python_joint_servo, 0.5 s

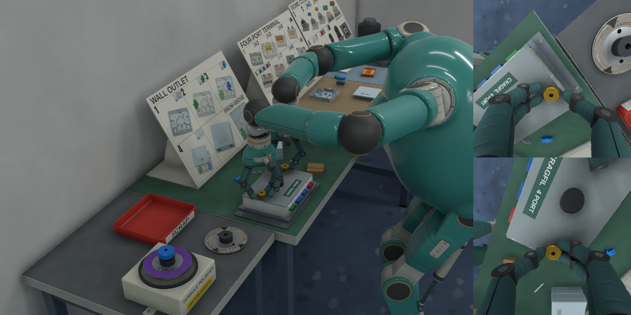R joints 114 0 -66 60 83 -96 69, 421 212 68, 1 0 -100, 97 23 1, 17, tips 0 -18 145, 12 15 146, -12 16 147. L joints 97 90 -77 107 -81 82 69, 470 357 69, 0 1 -100, 86 51 0, 30, tips 0 24 146, 12 -23 147, -12 -23 147. Torso joints 428. Base. Camera 231 1688 955, 19 -85 -50, -98 -19 -5
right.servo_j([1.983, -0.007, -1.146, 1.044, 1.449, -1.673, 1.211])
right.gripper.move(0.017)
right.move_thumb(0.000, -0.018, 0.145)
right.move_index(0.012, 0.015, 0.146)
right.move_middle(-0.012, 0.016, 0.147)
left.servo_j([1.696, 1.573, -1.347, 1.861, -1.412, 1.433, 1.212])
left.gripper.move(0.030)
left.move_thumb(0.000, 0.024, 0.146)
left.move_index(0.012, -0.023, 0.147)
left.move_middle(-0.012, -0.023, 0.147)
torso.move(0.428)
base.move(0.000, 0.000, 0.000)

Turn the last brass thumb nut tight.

right.servo_j([1.994, -0.007, -1.131, 1.044, 1.444, -1.685, 2.260])
right.gripper.move(0.002)
right.move_thumb(0.000, -0.009, 0.141)
right.move_index(0.012, 0.009, 0.144)
right.move_middle(-0.012, 0.007, 0.144)
left.servo_j([1.762, 1.597, -1.406, 1.878, -1.395, 1.416, 2.255])
left.move_middle(-0.012, -0.024, 0.147)
torso.move(0.424)
